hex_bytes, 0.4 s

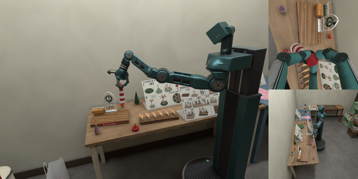R -149 395 1149, -27 85 44, 47 -28 84, 19, tips 0 -15 151, 12 7 150, -20 12 151. Base. Camera 783, -4 36 93, 100 10 0

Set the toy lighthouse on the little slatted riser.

80C80C800800800800F958008008007F38007F7800800800BB17E3734
